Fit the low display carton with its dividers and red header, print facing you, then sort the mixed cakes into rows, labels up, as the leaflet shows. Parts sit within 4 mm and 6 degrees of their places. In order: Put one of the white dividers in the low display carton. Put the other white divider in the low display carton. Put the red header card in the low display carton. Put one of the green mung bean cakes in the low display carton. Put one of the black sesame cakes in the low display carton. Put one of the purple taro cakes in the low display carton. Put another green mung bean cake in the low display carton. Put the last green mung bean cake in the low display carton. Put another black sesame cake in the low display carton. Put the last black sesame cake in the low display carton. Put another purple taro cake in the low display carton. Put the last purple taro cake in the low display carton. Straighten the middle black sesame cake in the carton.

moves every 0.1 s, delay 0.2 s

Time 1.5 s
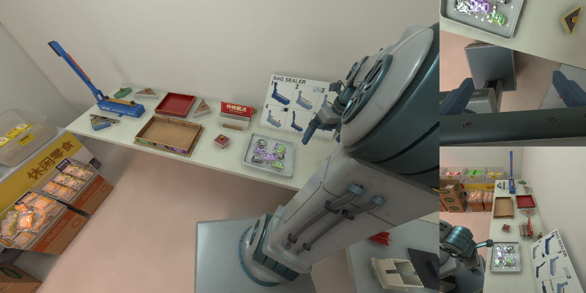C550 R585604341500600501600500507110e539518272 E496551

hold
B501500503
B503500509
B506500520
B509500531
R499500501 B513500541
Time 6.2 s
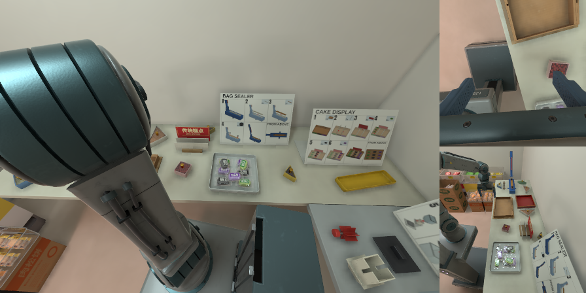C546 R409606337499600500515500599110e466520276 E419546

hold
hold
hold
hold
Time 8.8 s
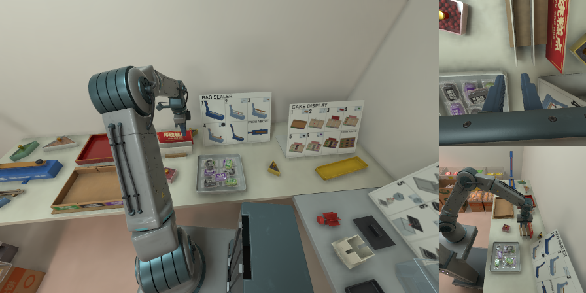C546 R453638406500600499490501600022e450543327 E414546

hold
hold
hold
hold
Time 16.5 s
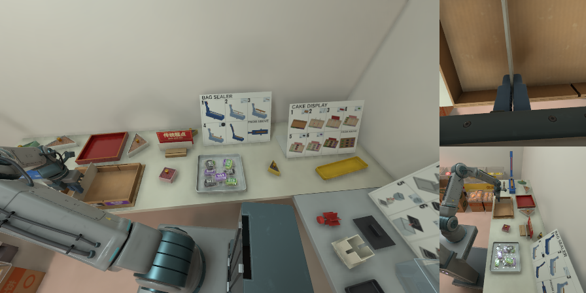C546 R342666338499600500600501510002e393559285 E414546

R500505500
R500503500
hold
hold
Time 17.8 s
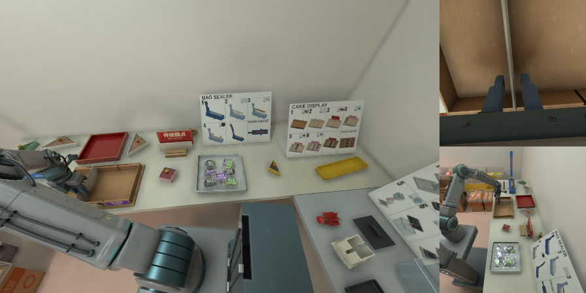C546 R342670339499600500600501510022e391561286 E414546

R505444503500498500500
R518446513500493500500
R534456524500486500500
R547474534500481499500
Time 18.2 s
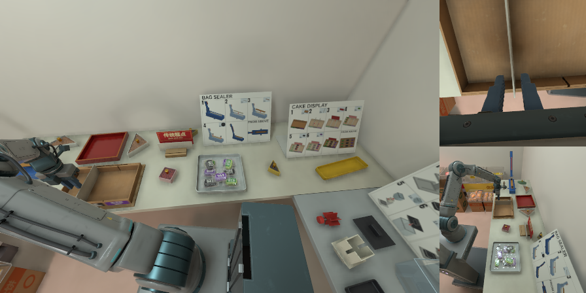C546 R343653339499600500599501511022e397552284 E414546

R553489538499478499500
R555499539499477499500
R556500540500476500500
R556500540500476500500e521493523
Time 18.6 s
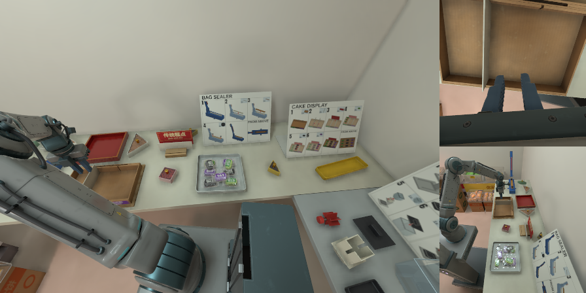C546 R357641349499600500595501530022e409543290 E414546

R556499539500476499500
R556500540500476499500
R556500540500476500500
R557500540500477500500
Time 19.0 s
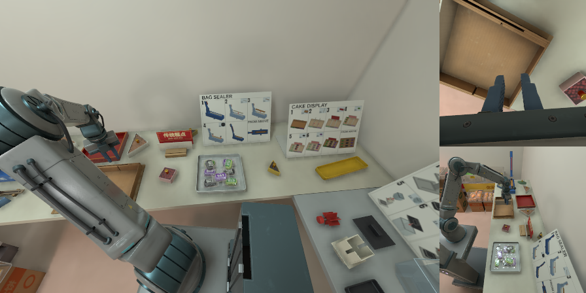C546 R379641365499600500580501560022e418540300 E414546

R556500539500477500500
R556500540500476499500
R556500540500476500500
R556500540500476500500
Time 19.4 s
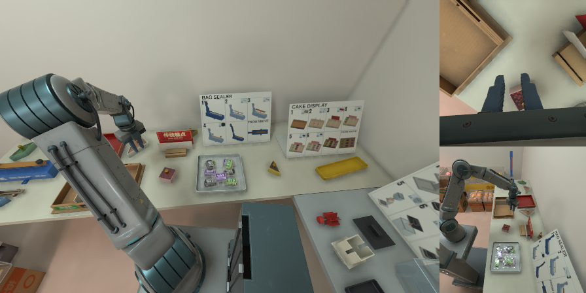C546 R402641382499600500556501583022e428539311 E414546

R556500540500476500500
R555500540500476500500
R554503538500477500500
R548512534501480500500
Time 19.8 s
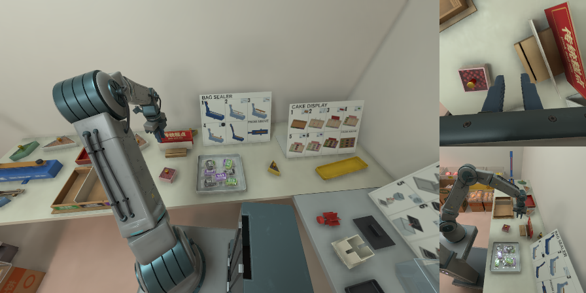C546 R427641400500600500521500598022e438543323 E414546

R539522527501484500500
R522528516500490500500
R509526506
R501516500
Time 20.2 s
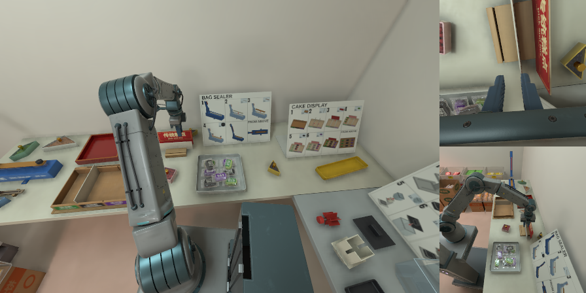C546 R446645414500600500493500600022e448550335 E414546

R499506499
hold
R500500500
hold
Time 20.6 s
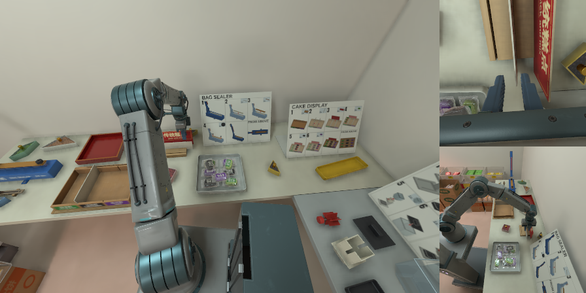C546 R449652416500600500490500599022e449553338 E414546

R497506501501500500500
R491517502503500500500
R489527502503500500500
R492531501503500500500
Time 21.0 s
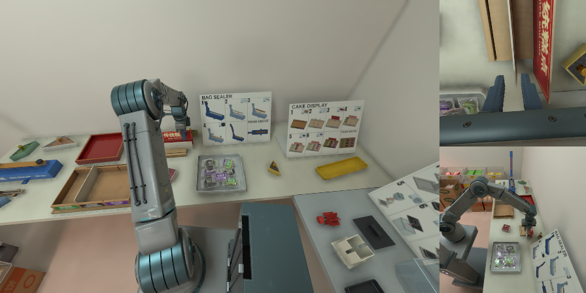C546 R448653416500600500490500599022e448553338 E414546

R496530501
R498526501e495513509
R500518501e496510507
R500509500
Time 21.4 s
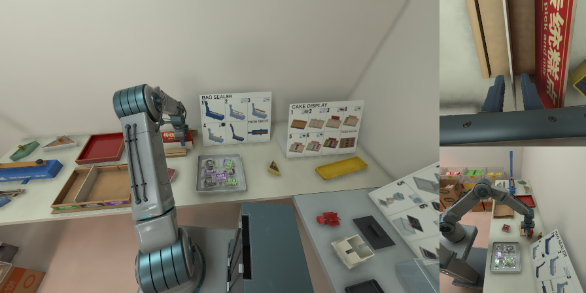C546 R445666417500600504490496599022e446558341 E414546

hold
hold
hold
R500500500500500500478
hold
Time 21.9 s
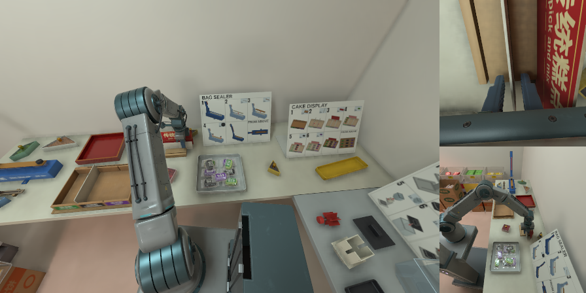C546 R445670417500600504490496599022e445560343 E414546

hold
hold
hold
hold
R500486500
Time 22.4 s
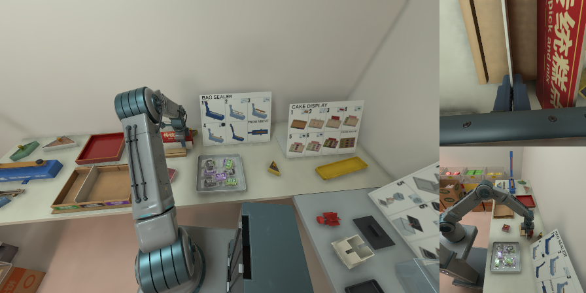C546 R445670417500600504490496599002e445560343 E414546

R501471499
R501453499
R499445498500501500500
R491441493500505500500
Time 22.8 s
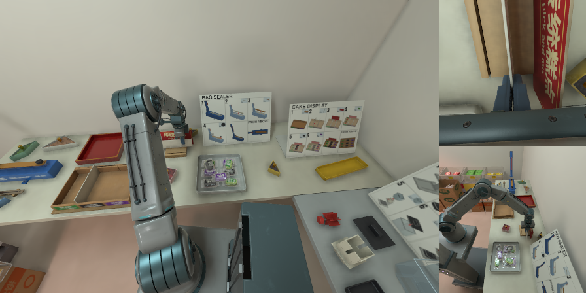C546 R445662416500600504490496599002e445558341 E414546

R482446483499510500500
R469463470499518500500
R459482460499523500500
R454495455499526500500
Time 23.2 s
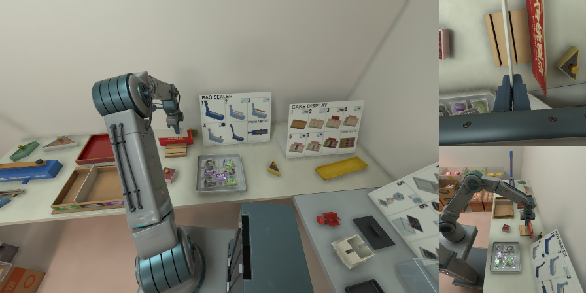C546 R440640412500600504499496600002e445547331 E414546

R454498455499527500500
R454499455499528500500
R454500455499527500500
R454500455500527500500
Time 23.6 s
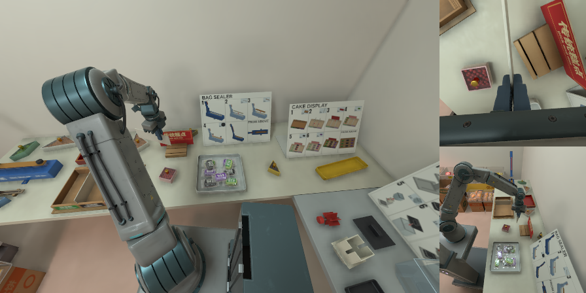C546 R422637394501600503535497593002e437539317 E414546

R454500456500527500500
R453500455500527501500
R453500455499527501500e482497469
R454500455499528501500
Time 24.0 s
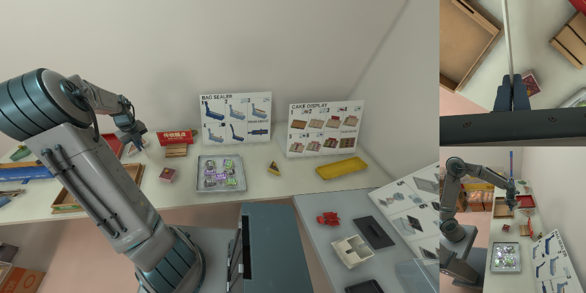C546 R404637376501600502568498574002e430535305 E414546

R454500455500527501500
R454500455500527501500
R455502456500527501500
R459512461500524501500
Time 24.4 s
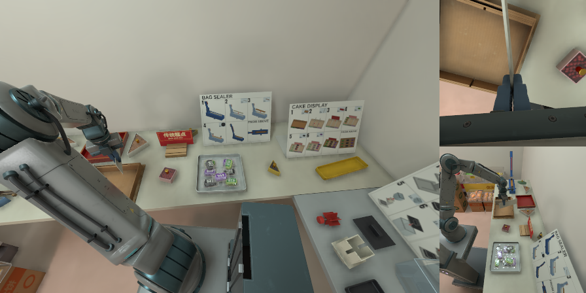C546 R385637357500600501590499543002e423534292 E414546

R466524468500519501500
R479534480500512500500
R490538490499506500500
R497535497
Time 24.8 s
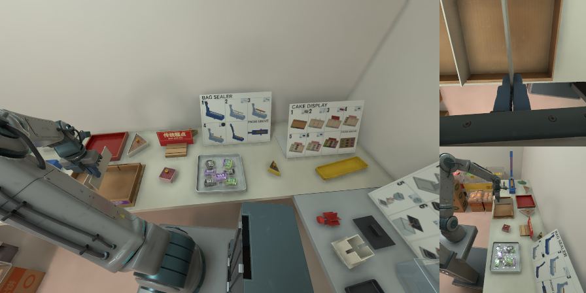C545 R371642344500600501599500516002e416537284 E414546

R500528500500501501500
R501516500
hold
hold
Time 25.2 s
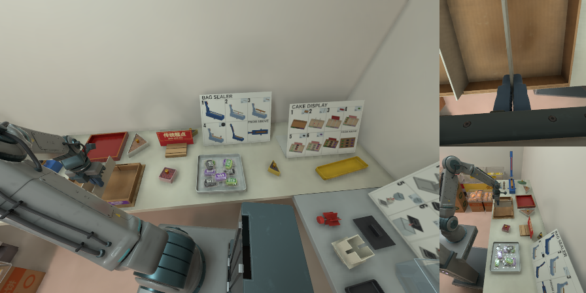C546 R369657341500600500599500510002e408542285 E414546

hold
hold
R499502501501500500500
R499505501502500500500
R499506501
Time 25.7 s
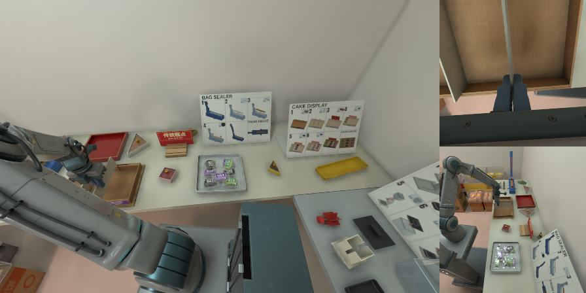C546 R369657341500600500599500510002e408543286 E414546

R500506500
R500505500
R500505499
R500504500499500500500
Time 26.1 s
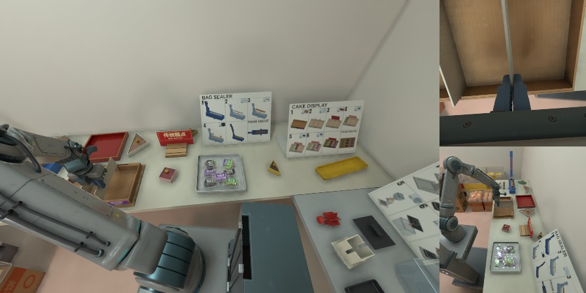C546 R369660341500600502599500510002e407544286 E414546

R500503500498500500500
R500502500
hold
hold
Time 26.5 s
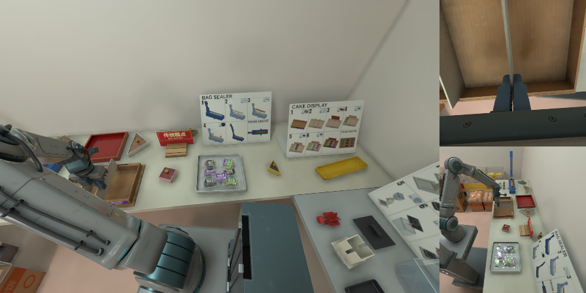C546 R368661341500600500599500510002e406545287 E414546

hold
hold
R500504501
R500509501
R500514500
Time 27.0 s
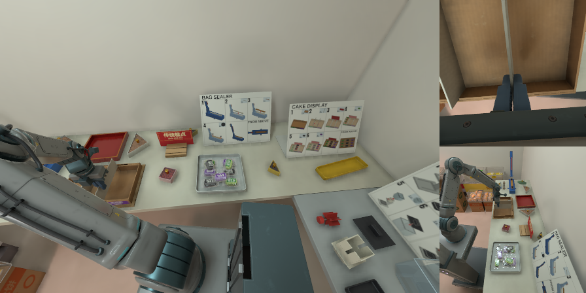C546 R368661341500600500599500510002e406545287 E414546

R500515500
R500514500
R500511500
R500508500
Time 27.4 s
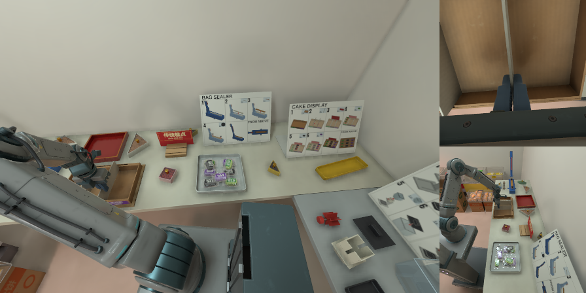C546 R368667341500600500599500510002e404547288 E414546

R500505500
R500503500
hold
hold
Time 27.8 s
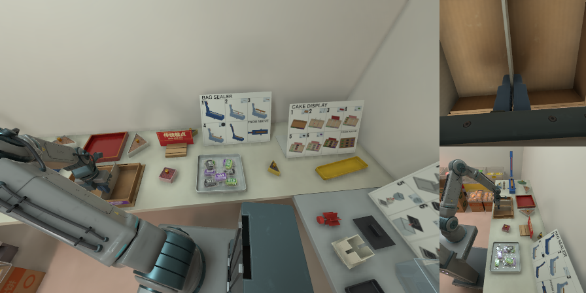C546 R368670341500600500599500510002e402549290 E414546

hold
R500500500500500500520
hold
hold
hold
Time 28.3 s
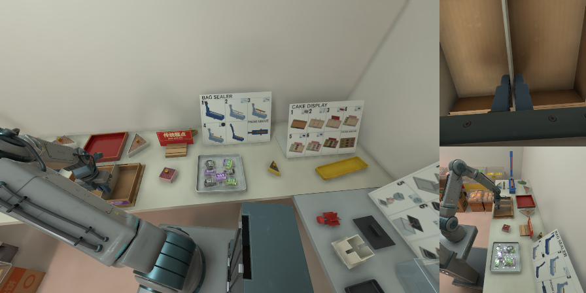C546 R368670341500600500599500510021e402549290 E414546

hold
hold
R500486500
R500471500
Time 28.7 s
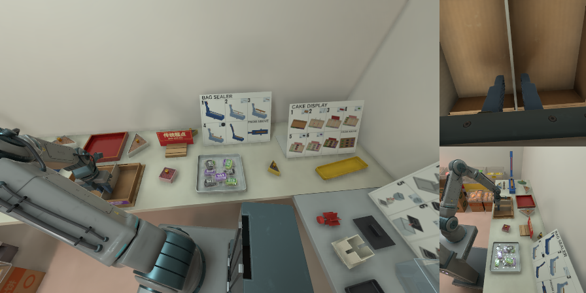C546 R368670341500600500599500510022e402549290 E414546

R501454501
R504446503500498500500
R513445513500493500500
R524453525500487500500
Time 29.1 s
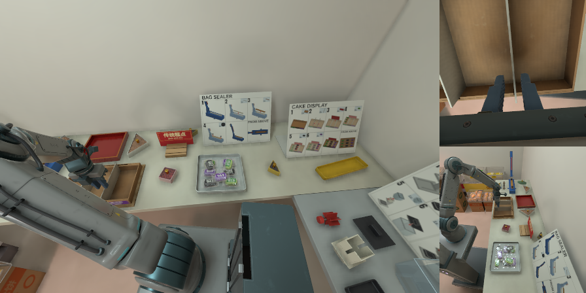C546 R369657341500600500599500510022e407544287 E414546

R535471538499481499500
R542487544499477499500
R545498547499475499500
R546500547500475500500
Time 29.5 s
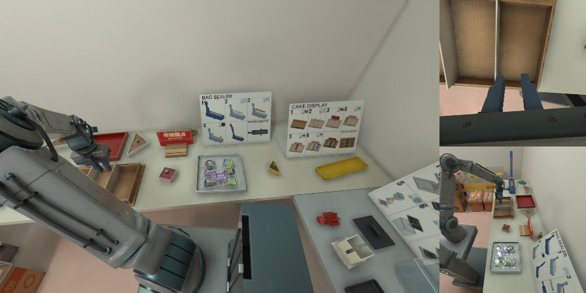C546 R379641353500600500595500530022e418536288 E414546

R546501547500475500500
R546500548500475500500
R546500548500475500500e513508532
R545500548500475500500
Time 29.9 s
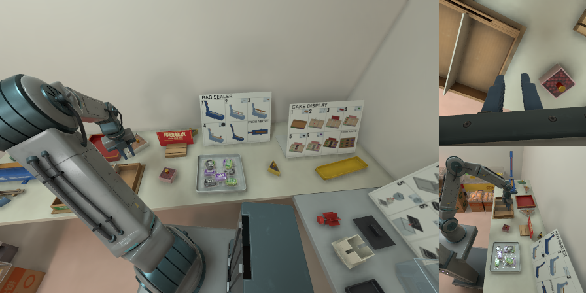C546 R397641372500600500579500561022e425536301 E414546

R545501547500475500500
R546501547500475500500
R546500547500475500500
R546500548500475500500
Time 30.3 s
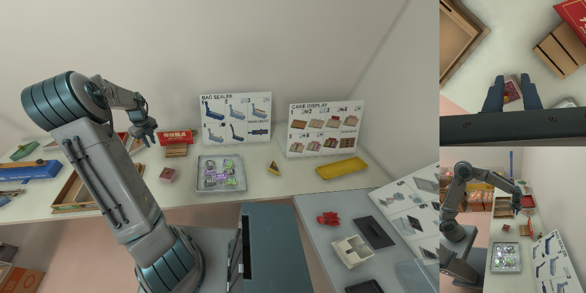C546 R416641391500600500553500585022e431540314 E414546

R546501548500475500500
R545501547500475500500
R543500544500477500500
R539500540501479500500
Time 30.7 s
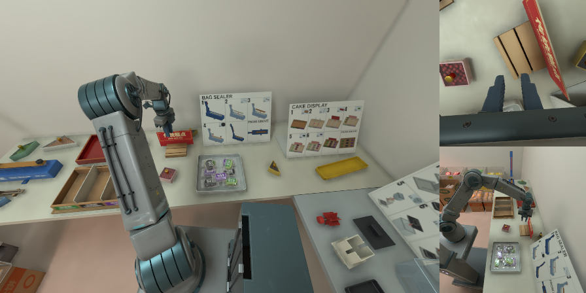C546 R432641409500600499525501597022e440547329 E414546

R531501532501483500500
R521501522501488501500
R511500511500494500500
hold
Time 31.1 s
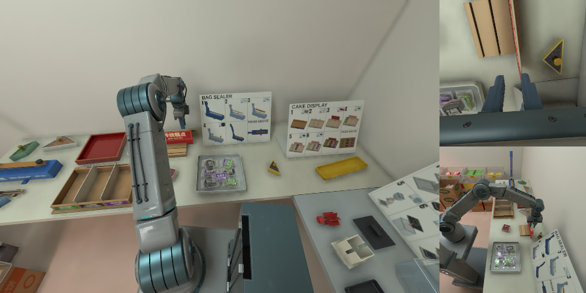C546 R448641426500600500493500600022e449556341 E414546

hold
hold
hold
R493509501499500500500
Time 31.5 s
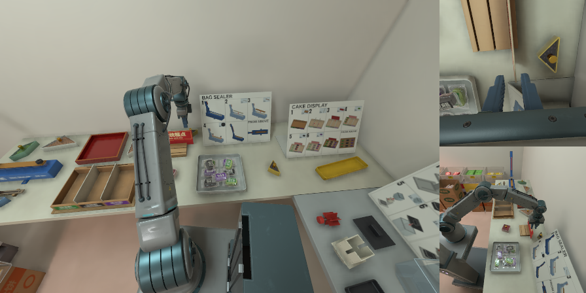C546 R450641428500600500490500599022e451559344 E414546

R487519502497500500500
R486528502
R492530501498500500500
R497529499
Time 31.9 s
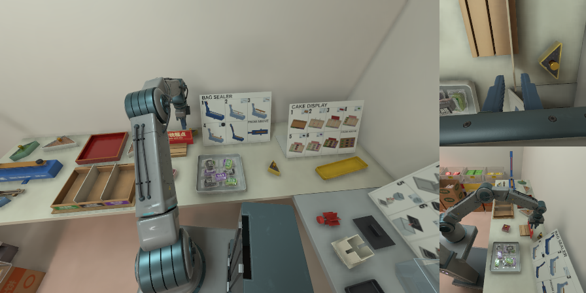C546 R448644428500600498490502599022e450561345 E414546

R499527499
R500525499
R500520498
R500512499
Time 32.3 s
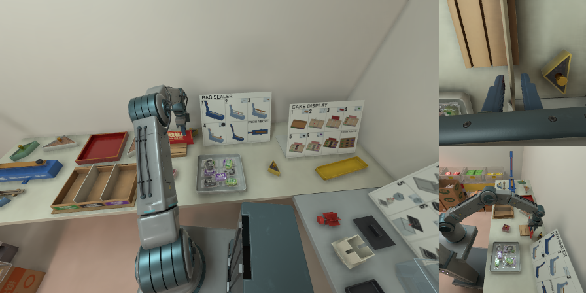C546 R446658428500600496490504599022e449567348 E414546

hold
hold
hold
hold
R500500500500500500478
